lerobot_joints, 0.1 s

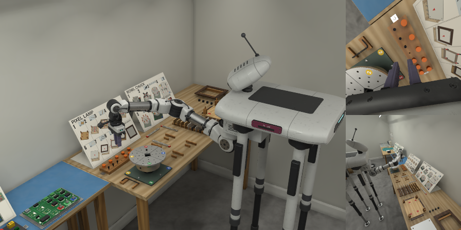R joints 8 104 -83 68 -79 102 -8, 782 279 1011, -1 -1 -100, 94 -33 0, 20. Torso joints 581. Base. Camera -488 1559 2063, 51 -73 -45, -82 -57 -2
{"j1.pos": 8.0, "j2.pos": 104.3, "j3.pos": -82.9, "j4.pos": 68.2, "j5.pos": -78.9, "j6.pos": 102.3, "j7.pos": -8.5, "grip.pos": 18, "t1.pos": 581.1, "forward.pos": 0.0, "left.pos": 0.0, "turn_left.pos": 0.0}

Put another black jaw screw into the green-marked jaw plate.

{"j1.pos": 6.6, "j2.pos": 102.5, "j3.pos": -83.9, "j4.pos": 66.2, "j5.pos": -80.9, "j6.pos": 101.2, "j7.pos": -22.1, "grip.pos": 18, "t1.pos": 581.1, "forward.pos": 0.0, "left.pos": 0.0, "turn_left.pos": 0.0}
